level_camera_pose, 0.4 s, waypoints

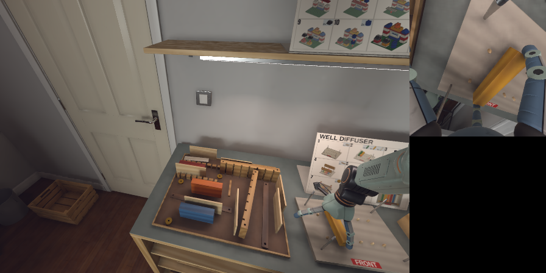R 473 654 312, 2 100 -1, 99 -2 -14, 142, tips 0 -112 126, 80 43 143, -80 43 142. Base. Camera 1573, 0 60 80, 100 0 0
R618663328502600499599498486142t500500500i500500500m500500500 B500500500

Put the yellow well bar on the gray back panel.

R618666328503600500599497486142i488498505m512498505
